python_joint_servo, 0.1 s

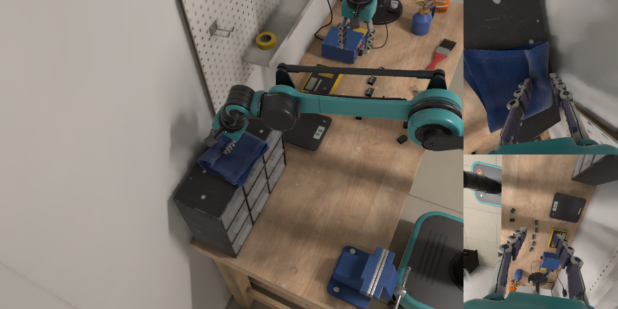R joints -9 30 102 0 90 -81, 624 -88 439, 0 0 -100, 100 -1 0, 60. L joints 12 64 94 6 66 76, 870 334 351, 42 0 -91, 91 -1 42, 38. Torso joints 310. Camera 340 890 1366, 39 -43 -82, -87 -48 -16
right.servo_j([-0.150, 0.517, 1.774, 0.001, 1.568, -1.410])
right.gripper.move(0.060)
left.servo_j([0.211, 1.122, 1.642, 0.101, 1.147, 1.331])
left.gripper.move(0.038)
torso.move(0.310)

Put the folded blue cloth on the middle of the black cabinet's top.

right.servo_j([-0.150, 0.515, 1.775, 0.000, 1.567, -1.410])
left.servo_j([0.235, 1.033, 1.660, 0.137, 1.135, 1.332])
